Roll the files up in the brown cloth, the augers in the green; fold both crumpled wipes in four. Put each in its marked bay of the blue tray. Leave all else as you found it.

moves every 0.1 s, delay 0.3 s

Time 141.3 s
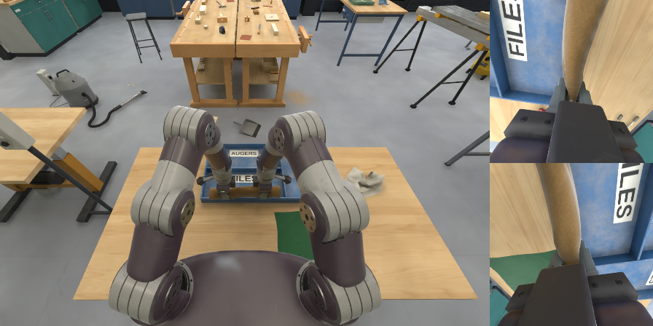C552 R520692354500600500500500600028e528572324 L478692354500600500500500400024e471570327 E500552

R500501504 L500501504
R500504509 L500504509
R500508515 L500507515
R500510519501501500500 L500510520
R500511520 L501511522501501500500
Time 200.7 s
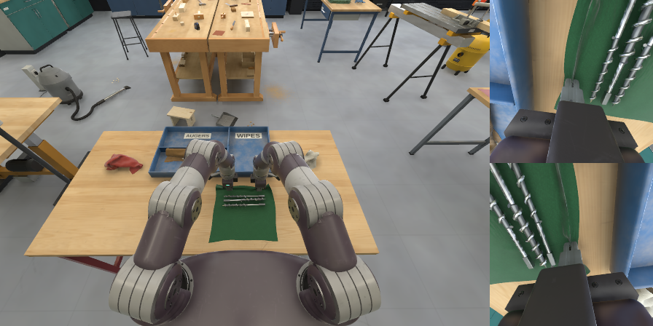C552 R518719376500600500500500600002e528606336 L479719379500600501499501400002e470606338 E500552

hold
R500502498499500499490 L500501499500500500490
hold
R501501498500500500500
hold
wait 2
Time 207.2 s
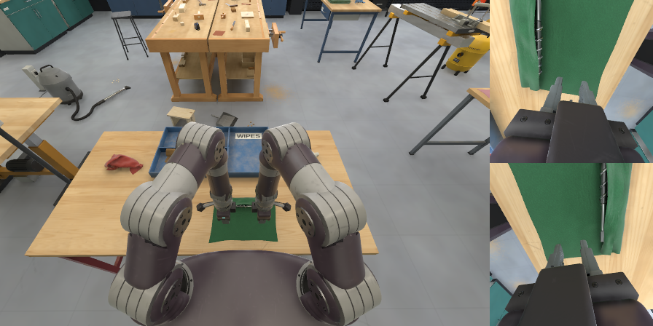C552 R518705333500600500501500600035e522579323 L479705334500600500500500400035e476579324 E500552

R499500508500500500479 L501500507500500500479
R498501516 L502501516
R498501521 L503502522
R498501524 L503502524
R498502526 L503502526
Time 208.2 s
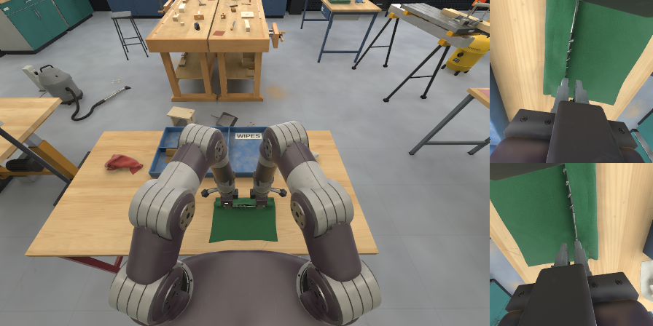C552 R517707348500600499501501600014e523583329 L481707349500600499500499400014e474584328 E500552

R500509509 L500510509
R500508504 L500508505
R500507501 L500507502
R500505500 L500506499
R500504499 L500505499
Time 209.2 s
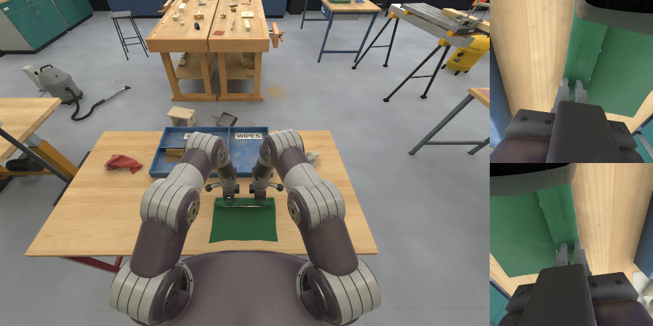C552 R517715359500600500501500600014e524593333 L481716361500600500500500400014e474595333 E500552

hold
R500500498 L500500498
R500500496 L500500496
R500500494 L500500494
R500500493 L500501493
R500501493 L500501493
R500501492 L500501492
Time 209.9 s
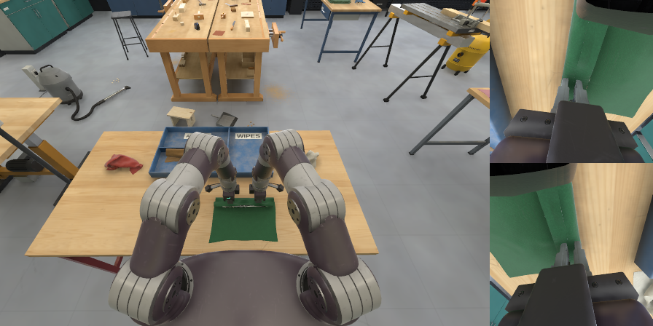C552 R517715359500600500501500600014e524593333 L481716360500600500500500400014e474595333 E500552

R500501492 L500501492
R500501492 L500501492
R500501492 L500501492
R500500492 L500501492
R500500492 L500500493
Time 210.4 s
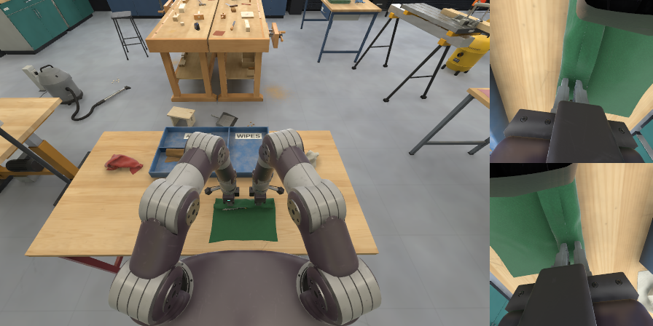C552 R517715356500600500501500600014e524592333 L481716357500600500500500400014e475594332 E500552

R500501493 L500500493
R500501494 L500500493
R501501495 L500500495
R501501496 L500500497
hold
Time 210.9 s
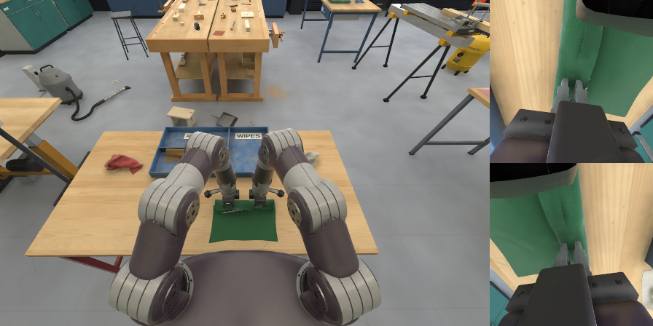C552 R516715352500600500501500600014e523591332 L481716354500600500500500400014e475593331 E500552

hold
R500499498 L499498499
R500496498 L499495498
R500493499 L500492499
R500491498 L500491499
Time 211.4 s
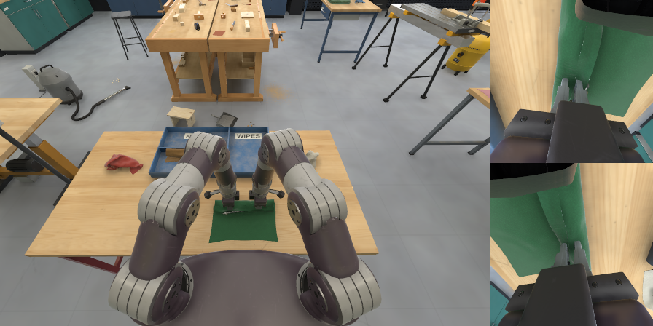C552 R517715352500600500501500600014e523591332 L481716353500600500500500400014e475593331 E500552

R501491491 L500491498
R501492484 L499493497
R501493477 L498495496
R502494472 L497496496
R502494470 L497497495
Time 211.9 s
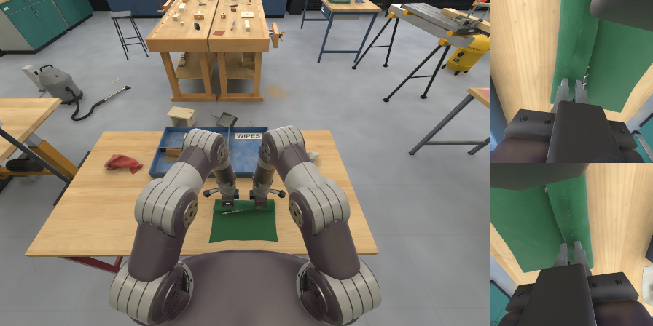C552 R517711349500600500501500600014e523588331 L481712352500600500500500400014e475589330 E500552

R502494470 L497498495
R501496476 L498498496
R501497482 L498498497
R501498490
hold
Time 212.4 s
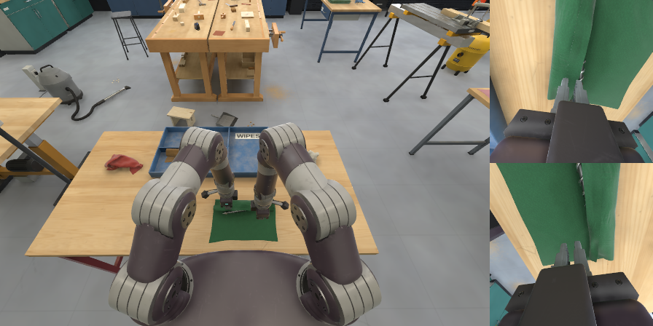C552 R518708335500600500501500600014e521582327 L480711350500600500500500400014e474587330 E500552

hold
hold
hold
R500499499500500500521 L500499499500500500540
L500499499500500500540
L500499499500500500540
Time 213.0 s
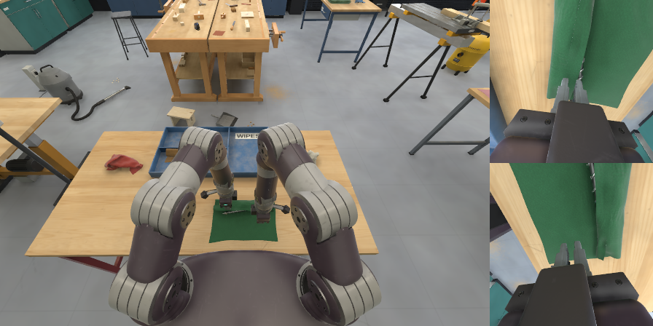C552 R518708331500600500501500600014e520581325 L479711350500600500500500400014e474587329 E500552

L500499499500500500540
hold
hold
hold
hold
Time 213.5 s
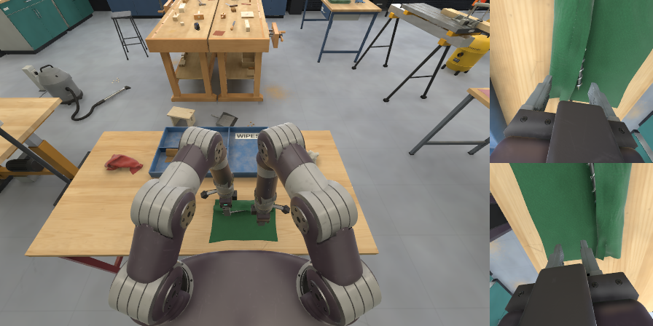C552 R518708331500600500501500600035e520581325 L479711350500600500500500400087e474587330 E500552

L500502501
L500505502
L499508503
L499510504
L499511503
L499512501
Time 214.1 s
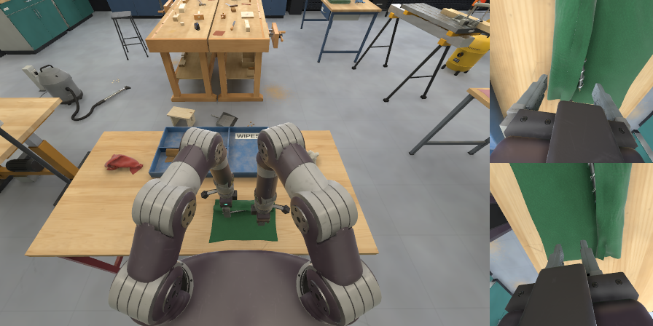C552 R518708331500600500501500600035e520581325 L479712351500600500500500400089e474588330 E500552

L500510501
L500507500
hold
hold
hold
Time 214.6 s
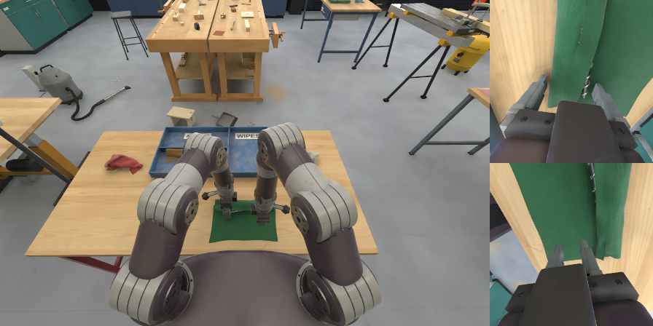C552 R518708331500600500501500600035e520581325 L479718352500600499500499400089e474594332 E500552

L500499501501500500481
L500499504
L500499505
L500500504
L500500502
hold
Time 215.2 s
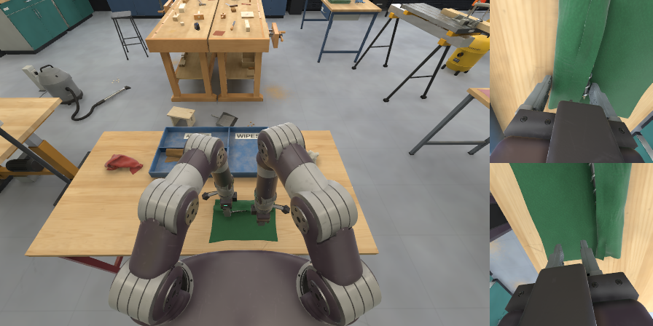C552 R518708331500600500501500600035e520581325 L479719353500600500500500400070e474595332 E500552

hold
hold
L500499501500500500487
L500499502
L500499503
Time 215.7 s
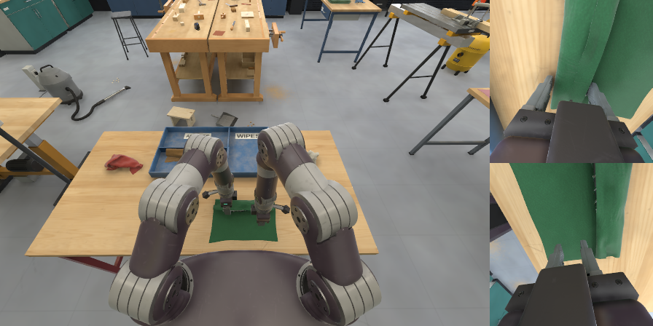C552 R518708331500600500501500600035e520581325 L479719355500600500500500400070e473596333 E500552

L501499502
L501499501
hold
hold
L500498498500500500513
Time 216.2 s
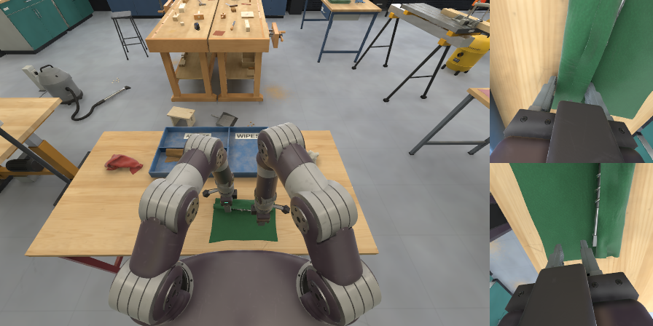C552 R518708331500600500501500600035e520581325 L479719356500600500500500400058e473596333 E500552

L500497497
L500497496
L500495495
L500489495
L500483495
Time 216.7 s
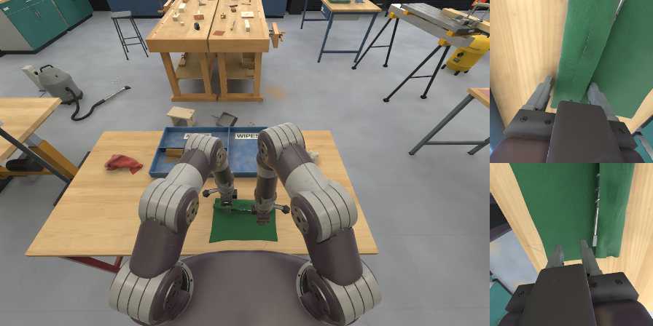C552 R518708331500600500501500600035e520581325 L479719356500600500500500400070e473596333 E500552

L500480494
L499479491
L499486480
L500493468
L500497461
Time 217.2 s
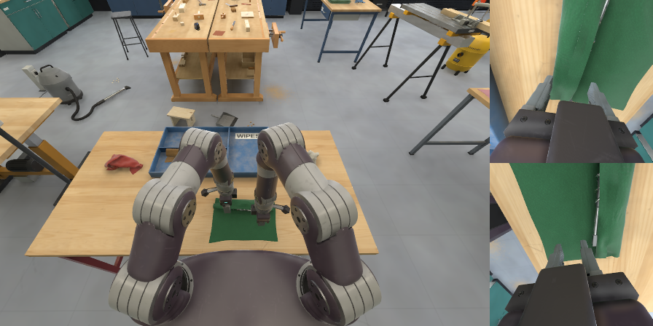C552 R518708331500600500501500600035e520581325 L479711353500600500500500400070e473589331 E500552

L500497461
L500498468
Re500500501 L500498477e502498489
L499499488
hold
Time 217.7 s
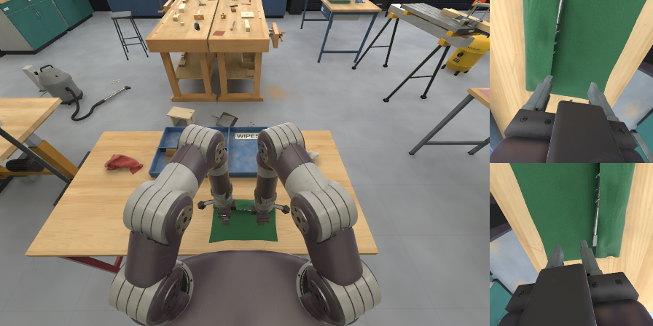C552 R518708331500600500501500600035e520581326 L479708336500600501500501400070e475582325 E500552

L500499499
hold
R500500498500500500497 L500500498500500500463
R500502491500500500497 L500503492
R501506482 L500506484
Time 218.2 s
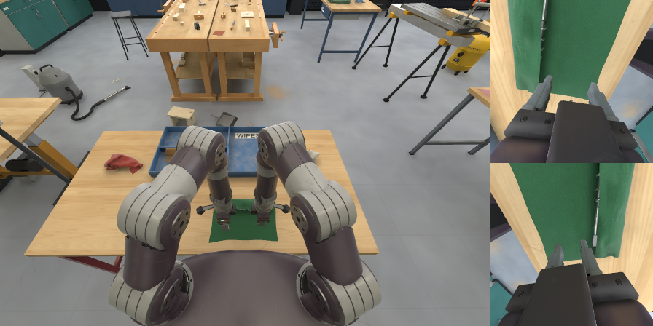C552 R518707331500600500501500600035e520580326 L479707332500600500500500400070e476580322 E500552

R501510472 L500509476
R501513468 L500513473
R501516478 L500517482
R501518492 L500518493
R501516498 L500515499
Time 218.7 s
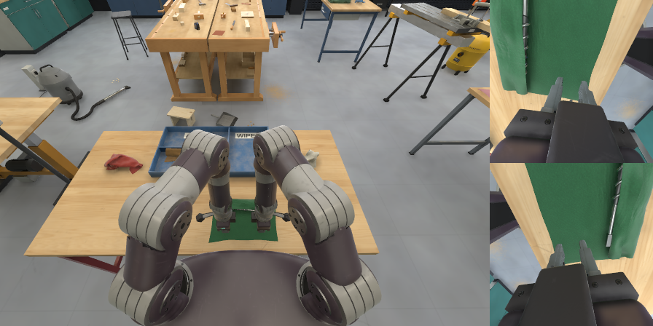C552 R518711323500600500501500600032e517583325 L479710324500600500500500400033e478583322 E500552

R500511500 L500512499
R500507499 L500507499
R500504498 L500503499
L500501499
hold
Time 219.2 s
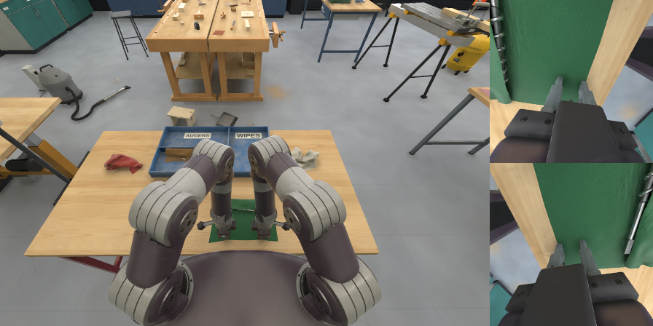C552 R518719319500600500501500600032e514592326 L479719321500600500500500400033e480591323 E500552

hold
hold
R500502500501500500497 L500501500500500500497
hold
hold
R500502500501500500497
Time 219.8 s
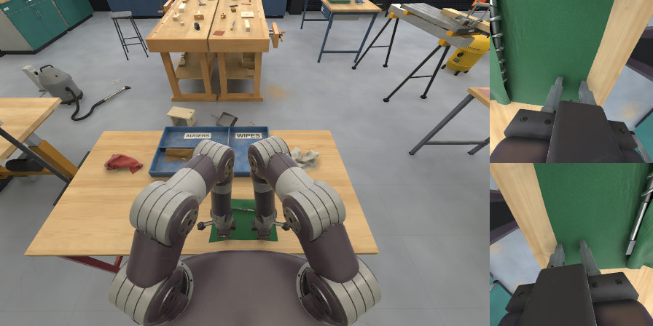C552 R518719319500600499501501600032e514593327 L479719321500600500500500400033e480592324 E500552

hold
R500502501501500500497 L500501499500500500497
L500502499500500500497
R500502501500500500497 L500502500500500500497
L500501500500500500497
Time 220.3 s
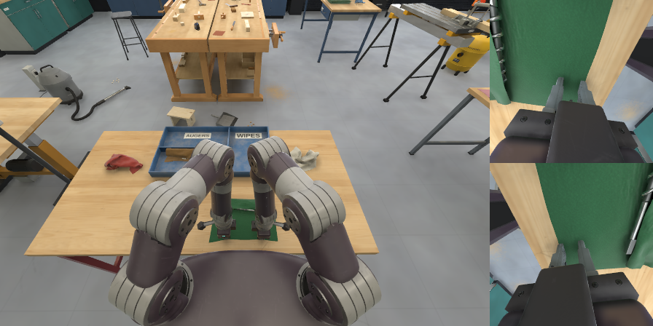C552 R518719319500600500501500600024e514593327 L479719321500600500500500400029e480592324 E500552

R500502500501500500497 L500501500500500500497
L500502500500500500497
R500502500501500500497 L500502500500500500497
L500501500500500500497
R500502501500499500497 L500501499500500500497
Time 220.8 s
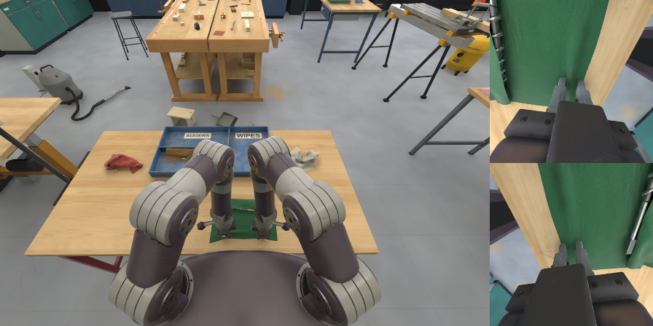C552 R518719319500600500501500600018e514593327 L479719321500600500500500400022e480592324 E500552

L500502500501500500497
R500502500501500500497 L500502500501500500497
L500501500500501500497
R500502500500500500497 L500501500500500500497
L500502500500500500497
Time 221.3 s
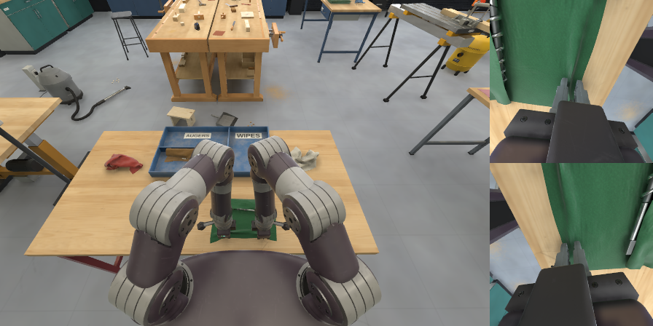C552 R518719319500600500500500600010e514593327 L479719321500600500500500400015e480592324 E500552

R500502500500500500497 L500502500500500500497
hold
L500501499500500500497
hold
L500502500500500500497
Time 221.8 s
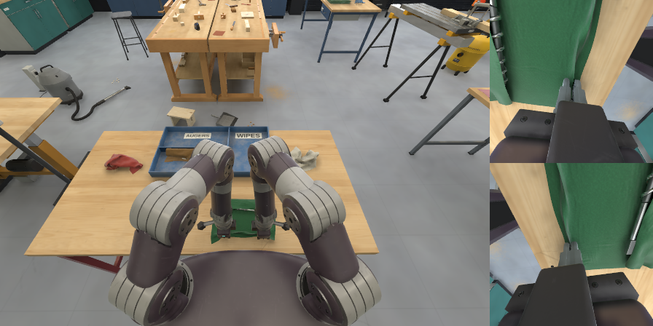C552 R518719319500600499500501600002e514593327 L479719321500600500500500400009e480592324 E500552

R500502500501500500507
hold
L500502500501500500507
hold
hold
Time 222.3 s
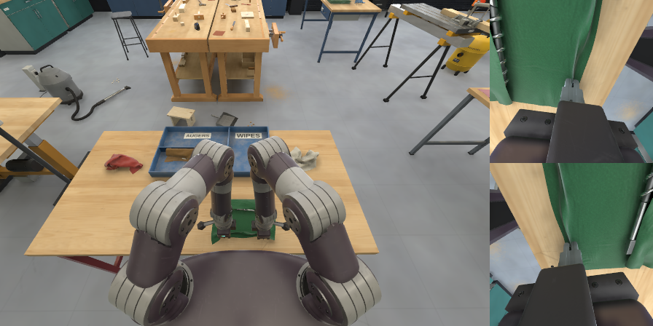C552 R518719319500600500500500600002e514593327 L479719321500600500500500400002e480592324 E500552

hold
hold
hold
hold
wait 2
R500502500500500500490 L500502499500500500490
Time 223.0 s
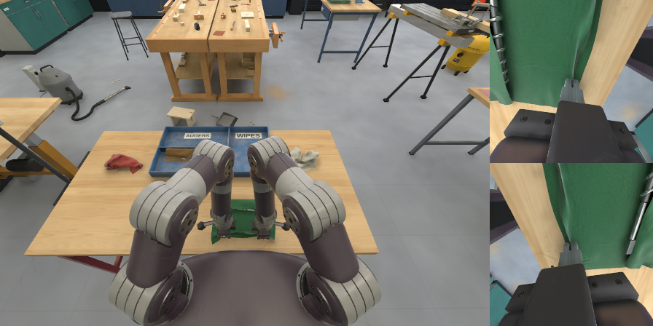C552 R518719319500600500500500600002e514593327 L479719321500600500500500400002e480592324 E500552

hold
hold
hold
hold
hold
hold
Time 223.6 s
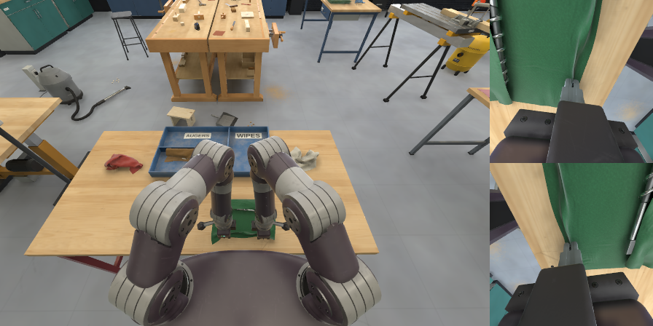C552 R518719319500600500500500600002e514593327 L479719321500600500500500400002e480592324 E500552

L500502500
hold
hold
hold
hold
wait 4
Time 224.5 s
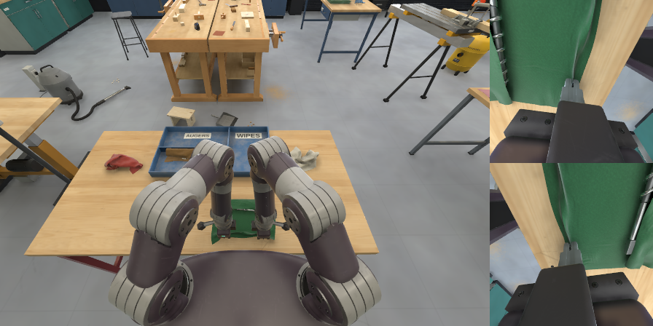C552 R518719319500600500500500600002e514593327 L479719321500600500500500400002e480592324 E500552

hold
hold
hold
hold
hold
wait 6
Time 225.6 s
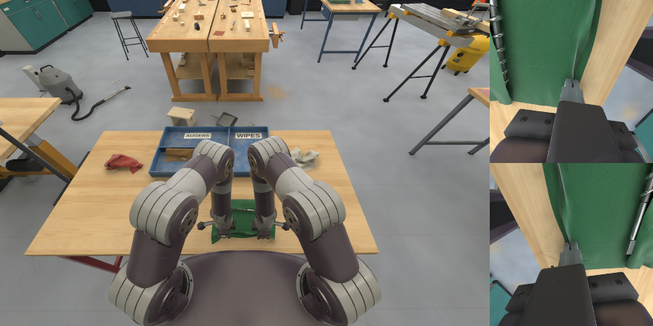C552 R518719319500600500500500600002e514593327 L479719321500600500500500400002e480592324 E500552

hold
hold
hold
hold
hold
hold
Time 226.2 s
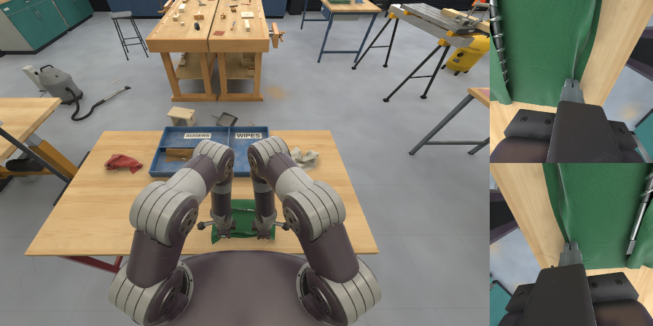C552 R518719319500600500500500600002e514593327 L479719321500600500500500400002e480592324 E500552

hold
hold
hold
hold
hold
hold
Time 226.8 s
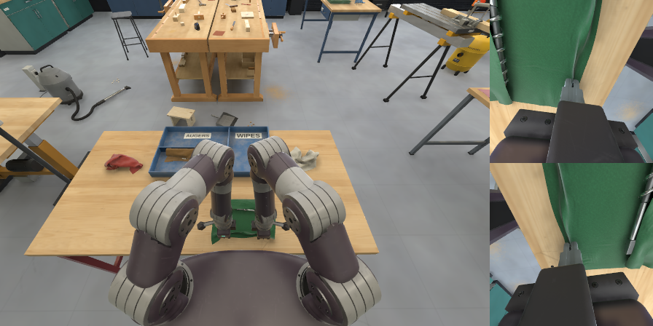C552 R518719319500600500500500600002e514593327 L479719321500600500500500400002e480592324 E500552

hold
hold
hold
hold
hold
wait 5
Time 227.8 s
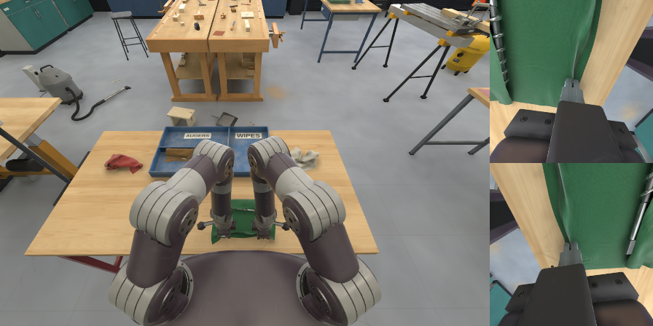C552 R518719319500600500500500600002e514593327 L479719321500600500500500400002e480592324 E500552

hold
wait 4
R500502500 L500501500
R500499502 L500498501
R500495503 L500494502
R500489505 L500487503
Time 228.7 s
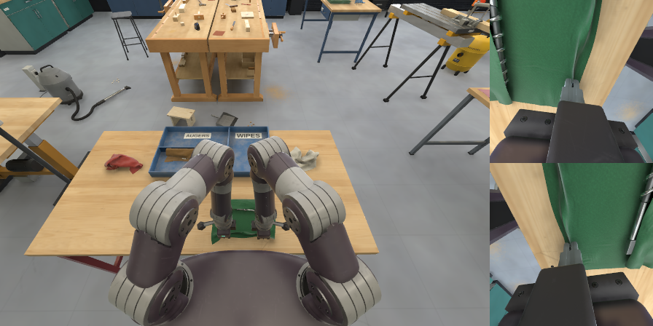C552 R518719319500600500500500600002e514593327 L479719321500600500500500400002e480592324 E500552

R500483506 L500483503
R500481508499500500500 L500481506499500501500
R500480511498500499500 L500479510498500501500
R500478513497500499500 L501479513497500501500
R500478514497500499500 L500479515497500501500
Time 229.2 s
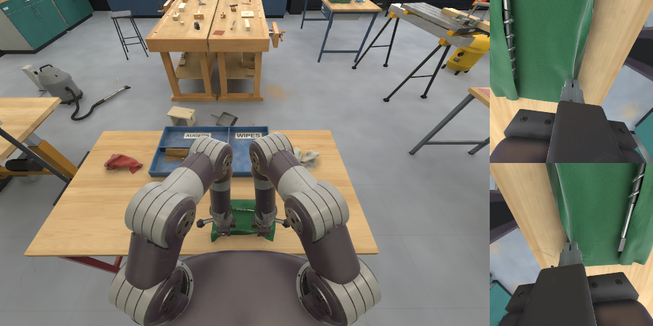C552 R518714321500600500500500600002e516588325 L479715322500600500500500400002e479587322 E500552

R500480516497500499500 L501480517497500501500
R500482518496500498500 L501482517496500501500
R500485521495500498500 L501484521495500501500
R500488524495500498500 L500487523495500501500
R500490526495500499500 L500490525495500502500
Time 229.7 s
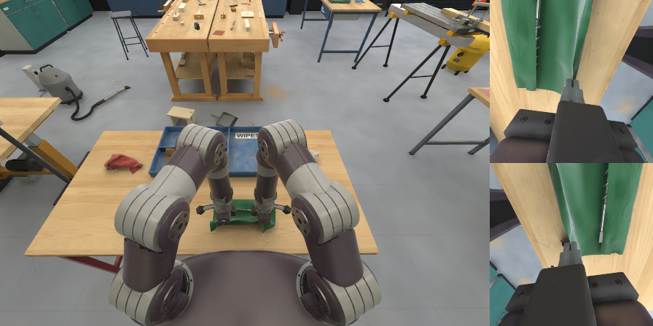C552 R518703329502600495500505600002e520577324 L479703330498600495500495400002e476577321 E500552

R500492525496500499500 L500493525495500502500
R500497525496500499500 L500498524496501501500
R500503524496500499500 L500503524497501500500
R500505524497500499500 L501505525497500500500
R500506524498500499500 L501505524497500501500
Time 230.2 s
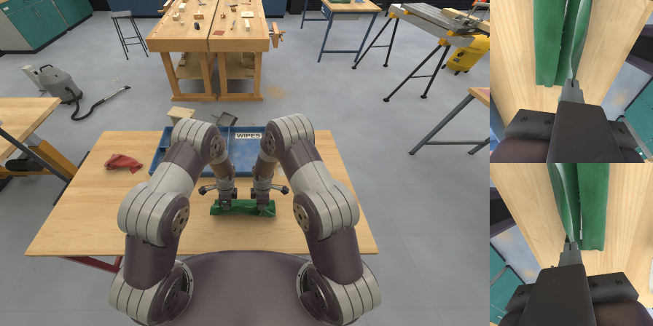C552 R518697342504599486501514599002e524576326 L479697343496599486500486401002e473576324 E500552

R500507522498500499500 L500507521498500501500
R500509519 L500509519499500500500
R500511516 L500511516
R500511515 L501511515
R500511515500500501500 L500511515
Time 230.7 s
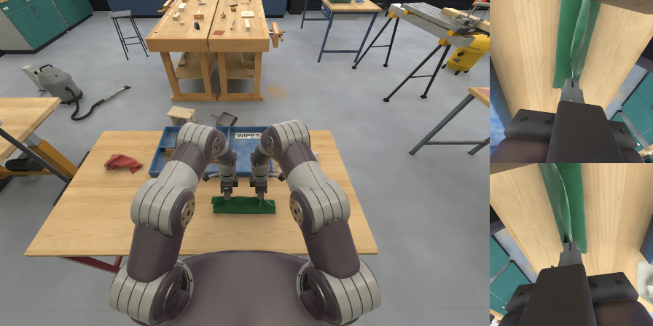C552 R518700355506598479501521598002e525585332 L479700356494598480500479402002e472585330 E500552

R500511515 L500511515
R500510512501500500500 L500510513501500499500
R500507510502500500500 L500507511
R499506509502500501500 L500506508502500499500
R500506508502500501500 L500506508
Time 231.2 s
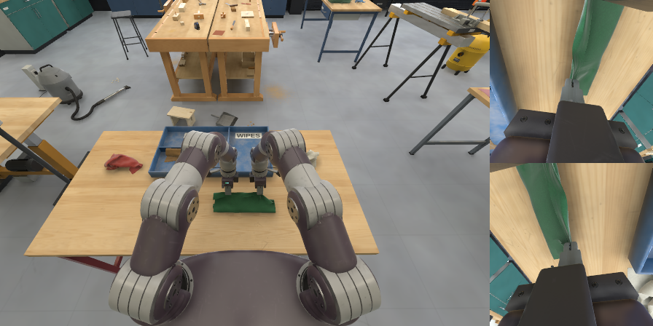C552 R518705364506598479501521598002e526595336 L479705364494598479499479402002e472596335 E500552

R500506508 L500506508502500500500
R500506508502500500500 L501505509
R500504506 L500505506501499500500
R501503504 L500503504
R500501502 L500501502502500499500
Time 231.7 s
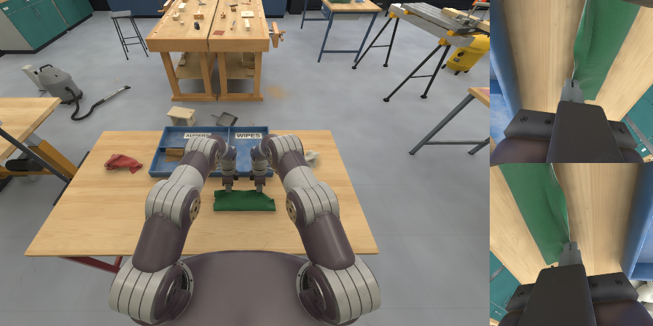C552 R518710370505598481500519598002e527601337 L479710371496598481499481402002e471602336 E500552

hold
L500499499500500500500
hold
hold
hold
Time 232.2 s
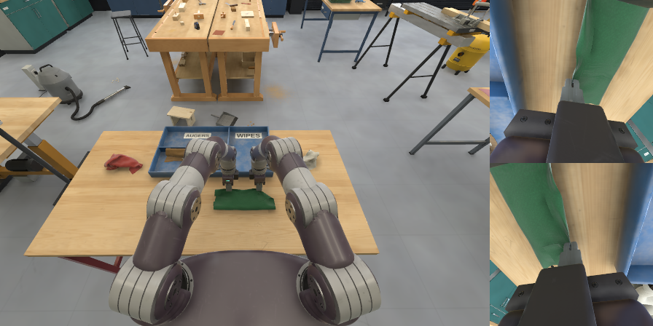C552 R518712372505598482500518598002e527604337 L479712373496599483500483401002e471604337 E500552

R501499500501500501500 L500499500
R501499502 L500499502501500500500
R500499503501500500500 L500499503
R499499504501500500500 L500499504502500500500
R500499505502500500500 L500499505
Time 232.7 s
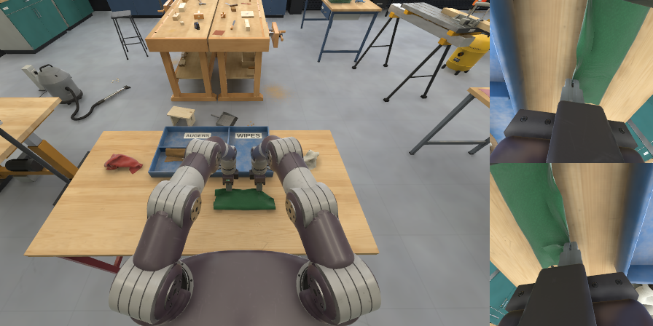C552 R518712373504598483500517599002e527604337 L479712374496598483500483401002e471604337 E500552

R500499505 L500499505502500499500
R500499504501500501500 L500499504
R500499502501500501500 L500499502
L500499501
hold
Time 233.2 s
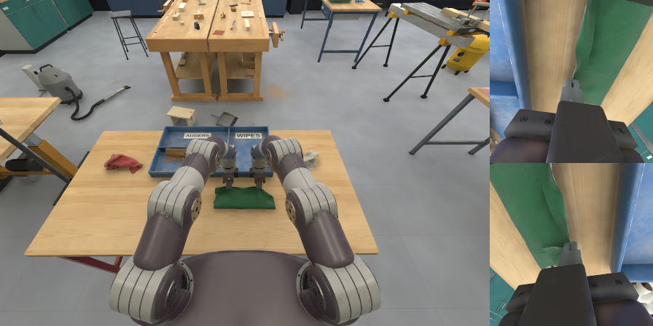C552 R518712375504599485500515599002e527605338 L479712376497599485500485401002e471605337 E500552

R500499499
hold
R500499499500500500534 L500499499500500500534
R500496500501500500500 L500496499501500500500
R500493500 L500493500502500500500
R500492500502500500500 L500492500
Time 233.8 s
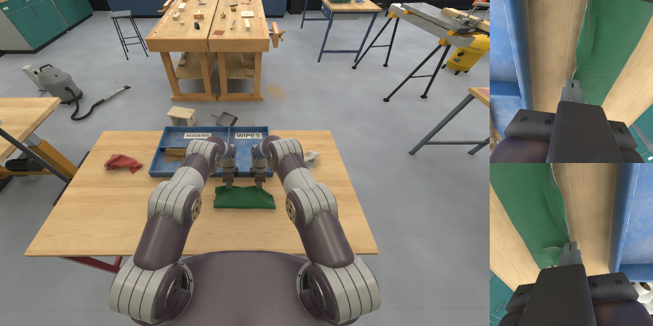C552 R518712376503599486500514599002e528605338 L479712377497599486500486401002e470606337 E500552

R500493500 L500492500501500500500
R500492500502500501500 L500492500502500499500
R500492498 L500493498502500499500
R500492491503500501500 L499492491503500500500
R500492483504500501500 L499492482504500500500
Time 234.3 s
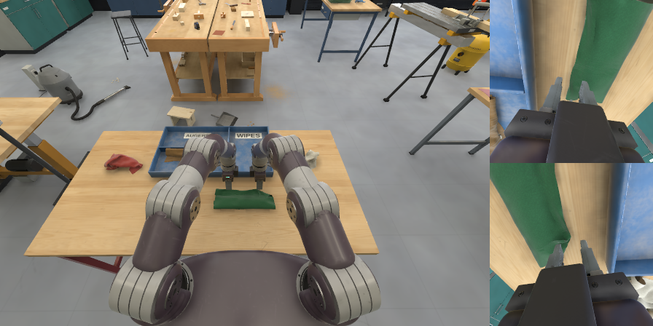C552 R518709377503599488500512599036e527602337 L479709378497599488500488401036e470602337 E500552

R500491478505500501500 L500490477505500499500
R500490476505500501500 L500490476504500499500
R500490476504500501500 L500491477504499499500
R500492479503500501500 L500493479504499499500
R500495487502500501500 L500495487
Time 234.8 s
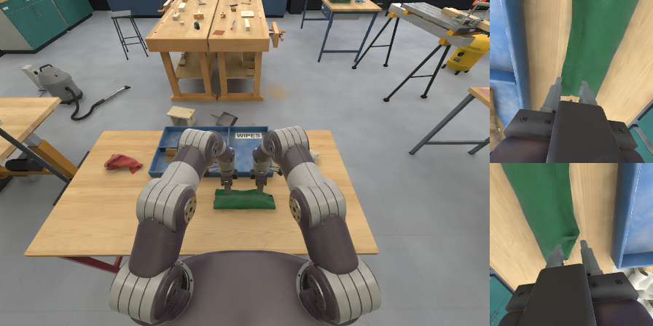C552 R518705370501600496500504600036e527592335 L479705370499600496499496400036e470592333 E500552

hold
hold
hold
hold
hold
